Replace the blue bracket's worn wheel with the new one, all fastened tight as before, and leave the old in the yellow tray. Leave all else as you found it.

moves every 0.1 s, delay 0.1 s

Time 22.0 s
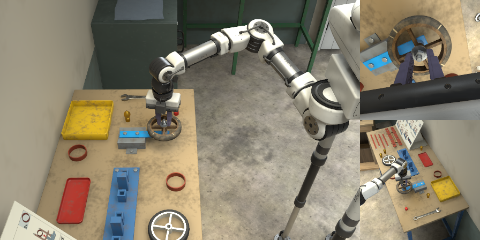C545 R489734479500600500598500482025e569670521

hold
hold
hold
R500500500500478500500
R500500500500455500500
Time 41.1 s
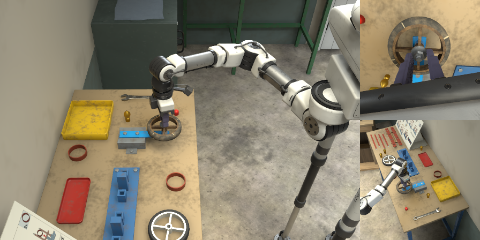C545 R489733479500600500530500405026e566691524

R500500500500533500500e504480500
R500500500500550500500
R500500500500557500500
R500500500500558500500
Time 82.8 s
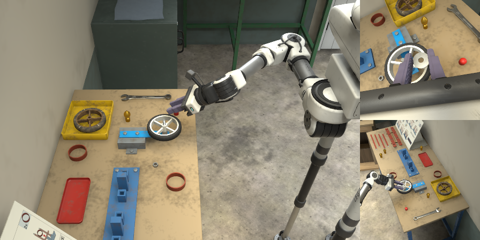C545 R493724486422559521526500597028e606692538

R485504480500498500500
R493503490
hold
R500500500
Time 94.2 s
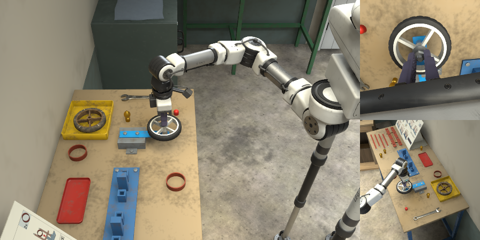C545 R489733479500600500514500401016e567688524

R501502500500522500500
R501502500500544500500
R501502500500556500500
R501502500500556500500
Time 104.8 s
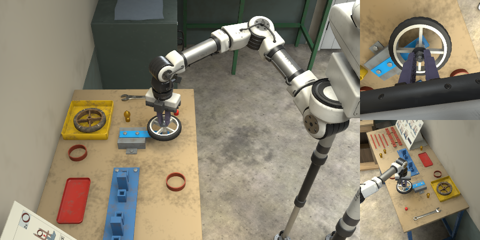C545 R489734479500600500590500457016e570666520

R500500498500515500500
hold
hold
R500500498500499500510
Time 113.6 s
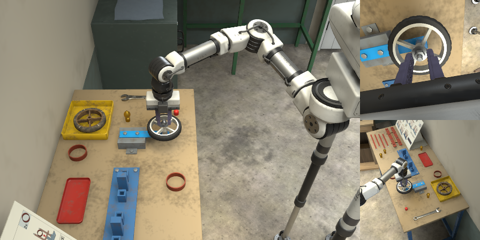C545 R489734479500600500599500514026e569670522

R500500500500443500500
R500500500500443500500
R500500500500442500500
R500500500500442500500
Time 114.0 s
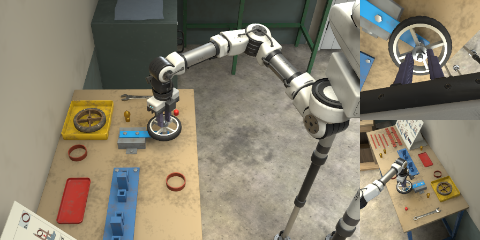C545 R489734479500600500559500581026e569674523

R500500500500442500500
R500500500500443500500
R500500500500443499500
R500500500500442499500
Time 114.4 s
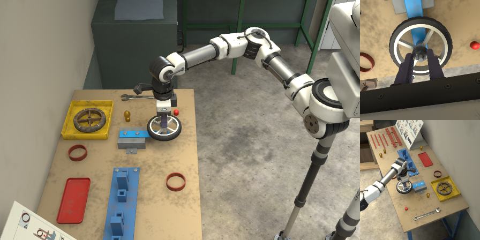C545 R489734479500600500483500599026e568678524

R500500500500442500500
R500500500500442500500
R500500500500443500500e498512501
R499501500500443500500
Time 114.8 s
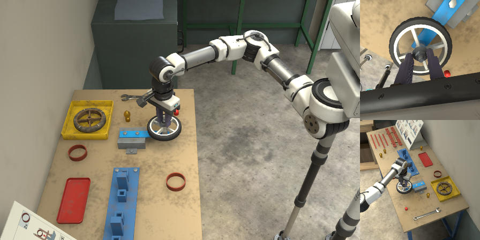C545 R489733479500600500417500556026e568682524

R500501500500442500500
R500500500500442500500
R500500500500442499500
R500500500500443499500
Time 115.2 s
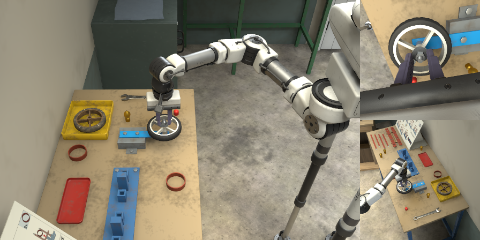C545 R489734479500600500402500479026e567685524

R500500500500442500500
R500500500500442500500
R500500500500442500500
R500500500500446500500
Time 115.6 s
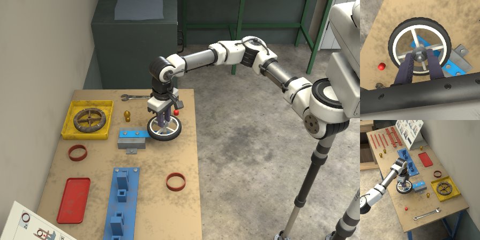C545 R489734479500600500448500415026e567687525

R500500500500465500500
hold
hold
R500500500500500500474
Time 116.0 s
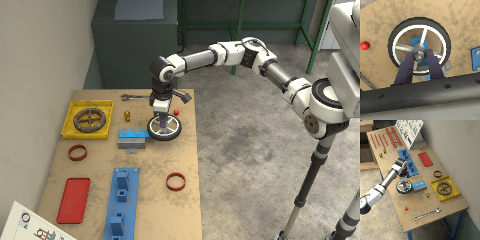C545 R489734479500600500486500401026e567689525

hold
hold
hold
hold
hold
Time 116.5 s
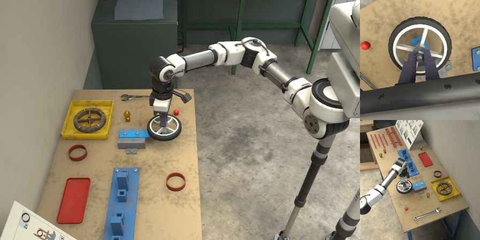C545 R489734479500600500486500401016e567689525

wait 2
R500500499500522500500
R500500499500545500500
R500500499500557500500
R500500499500558500500
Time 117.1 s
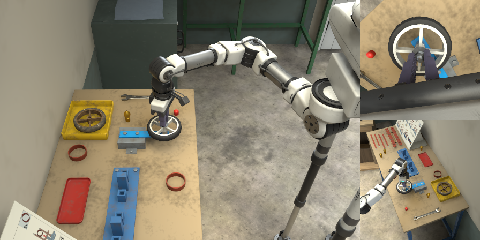C545 R489734479500600500459500409016e567688525

R500500499500558500500e499498499
R500500499500558500500
R500500499500558500500
R500500499500558501500
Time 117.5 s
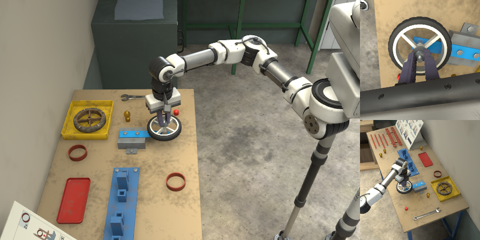C545 R489734479500600500406500466016e567686524

R500500499500558501500
R500500499500558500500
R500500499500558500500
R500500499500558501500
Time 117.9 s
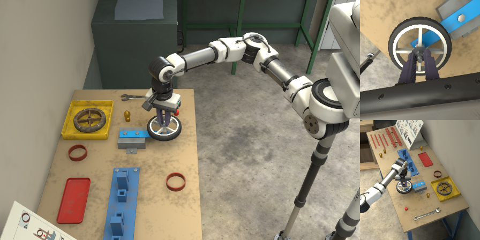C545 R489734479500600500410500544016e567683524

R500500499500558501500
R500500499500558500500
R500500499500558500500
R500500499500558500500e501493499
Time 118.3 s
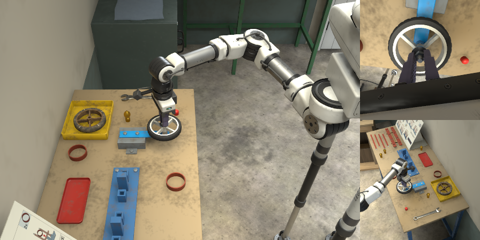C545 R489734479500600500470500595016e568680524

R500500499500558500500
R500500499500558500500
R500500499500558501500
R500500499500557500500
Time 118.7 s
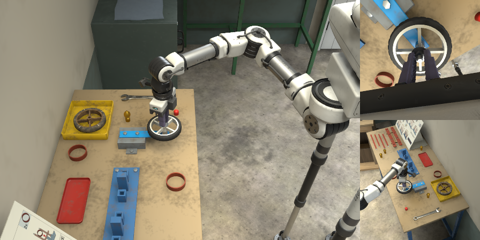C545 R489734479500600500549500587016e568676523

R500500499500557500500
R500500498500558500500e501490497
R500500498500558500500
R500500498500558500500
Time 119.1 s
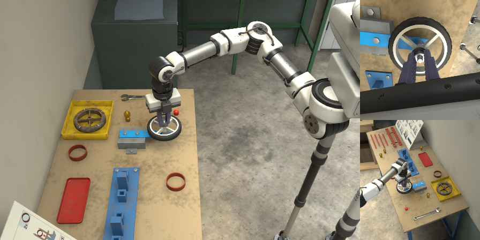C545 R489734479500600500597500526016e569672522

R500500498500558500500
R500500498500554500500
R500500498500535500500
hold
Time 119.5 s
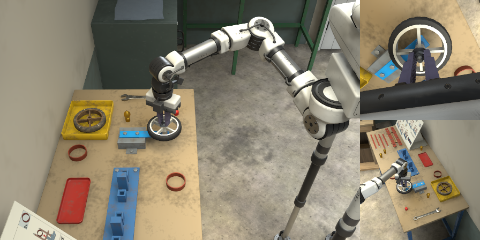C545 R489734479500600500586500449016e570666520

R500500498500503500500
hold
hold
R500500498500499500500
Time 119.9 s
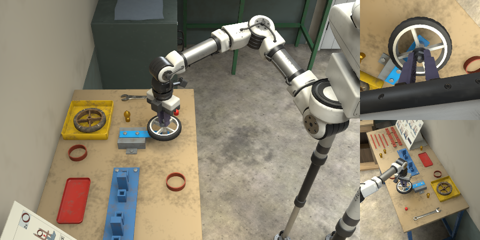C545 R489734479500600500578500438016e570665520

R500500498500499500510
hold
hold
hold
hold
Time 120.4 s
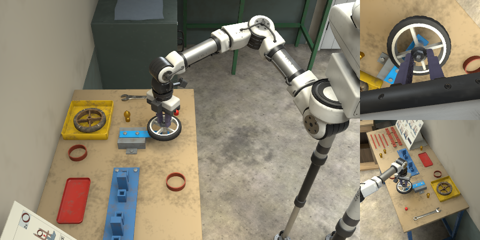C545 R489734479500600500579500438026e570665520

hold
R500500501500488500500
R500500501500466500500e499512505
R500500500500449500500
R500500500500443500500
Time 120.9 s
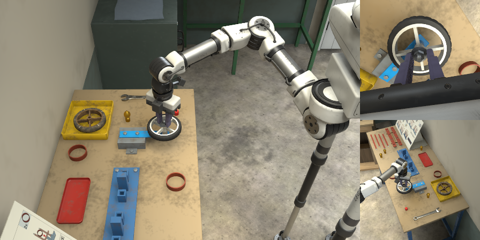C545 R489734479500600500590500455026e569667521

R500500500500443500500
R500500500500443500500
R500500500500442500500
R500500500500442500500
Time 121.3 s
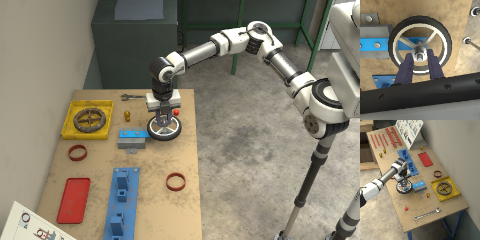C545 R489734479500600500594500533026e569672522

R500500501500442500500
R500500500500443500500
R500501500500443500500
R500500500501442500500
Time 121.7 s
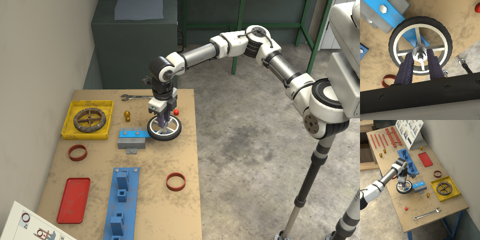C545 R489734479500600500542500591026e568677523

R500500500500442500500
R500500500500442500500
R500500500500443500500
R500500500500443500500e498511501
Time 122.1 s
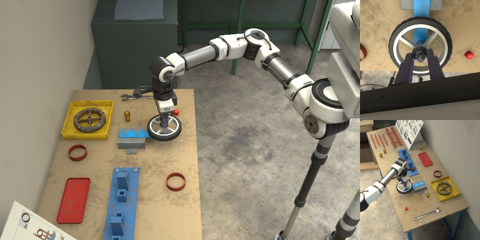C545 R489734479500600500463500593026e568680524

R500500500500442500500
R500501500500442499500
R500500500500442500500
R500500500500443500500
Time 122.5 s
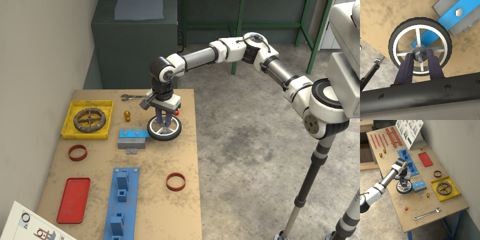C545 R489734479500600500407500538026e567684524

R500500500500443500500
R500500500500442500500
R500500500500442500500
R500500500500442500500
